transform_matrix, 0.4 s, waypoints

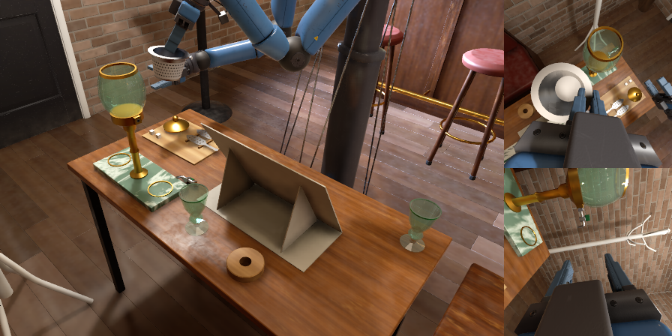R 591 -261 995, 94 34 -1, 0 1 100, 62. L 603 46 1204, 50 -16 -85, -38 -92 -5, 14. Base. Camera 888 1044 1551, -38 -71 -59, -89 46 2
right matrix: -0.337 0.004 0.942 0.591 0.942 0.005 0.337 -0.261 -0.004 1.000 -0.005 0.995; gripper: 0.062
left matrix: 0.778 -0.382 0.498 0.603 -0.350 -0.923 -0.162 0.046 0.521 -0.048 -0.852 1.204; gripper: 0.014
base: 0.000 0.000 0.000

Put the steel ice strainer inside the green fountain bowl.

right matrix: -0.338 0.003 0.941 0.590 0.941 0.005 0.338 -0.261 -0.003 1.000 -0.005 0.995
left matrix: 0.721 -0.618 0.313 0.701 -0.572 -0.786 -0.234 -0.066 0.391 -0.011 -0.920 1.224; gripper: 0.007
